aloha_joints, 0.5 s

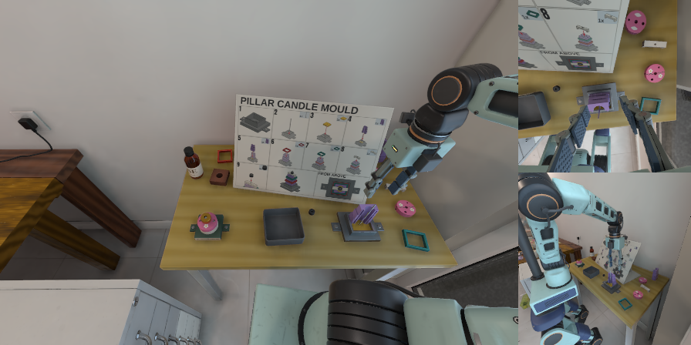R joints -83 -46 -79 123 -47 74 8, 356 -136 170, 0 0 -100, 28 -96 0, 59. Torso joints 337. Base. Camera -5 146 621, 63 9 -77, 13 -99 0
[-1.448, -0.795, -1.378, 2.150, -0.819, 1.297, 0.148, 0.43, 0.337, 0.000, 0.000, 0.000]

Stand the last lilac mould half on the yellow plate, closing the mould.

[-1.642, -0.939, -1.519, 1.905, -0.957, 1.414, -0.271, 0.46, 0.338, 0.000, 0.000, 0.000]
